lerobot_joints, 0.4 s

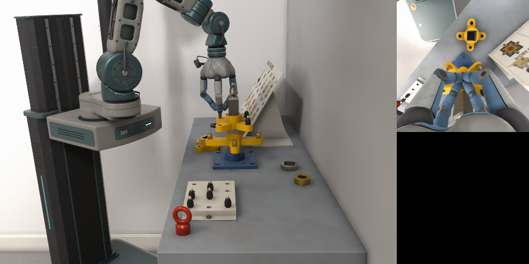R joints 17 -79 6 121 2 53 26, 377 225 179, 3 0 -100, 83 55 2, 8, tips 0 -12 156, 13 0 157, 0 15 157, -13 0 157. Torso joints 574. Base. Camera 1111 -841 482, -59 76 -29, 80 60 -4
{"j1.pos": 17.5, "j2.pos": -79.2, "j3.pos": 5.9, "j4.pos": 120.7, "j5.pos": 2.3, "j6.pos": 52.7, "j7.pos": 26.2, "grip.pos": 5, "thumb_x.pos": 0.0, "thumb_y.pos": -11.9, "thumb_z.pos": 156.2, "index_x.pos": 13.5, "index_y.pos": 0.0, "index_z.pos": 156.9, "middle_x.pos": 0.0, "middle_y.pos": 14.7, "middle_z.pos": 157.1, "ring_x.pos": -13.0, "ring_y.pos": 0.0, "ring_z.pos": 156.7, "t1.pos": 573.8, "forward.pos": 0.0, "left.pos": 0.0, "turn_left.pos": 0.0}

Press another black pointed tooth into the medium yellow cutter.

{"j1.pos": 17.6, "j2.pos": -79.1, "j3.pos": 8.6, "j4.pos": 122.5, "j5.pos": 2.1, "j6.pos": 48.3, "j7.pos": 26.2, "grip.pos": 0, "thumb_x.pos": 0.0, "thumb_y.pos": 6.4, "thumb_z.pos": 144.9, "index_x.pos": -16.9, "index_y.pos": 0.0, "index_z.pos": 135.2, "middle_x.pos": 0.0, "middle_y.pos": -15.8, "middle_z.pos": 135.4, "ring_x.pos": 15.7, "ring_y.pos": 0.0, "ring_z.pos": 135.9, "t1.pos": 573.8, "forward.pos": 0.0, "left.pos": 0.0, "turn_left.pos": 0.0}
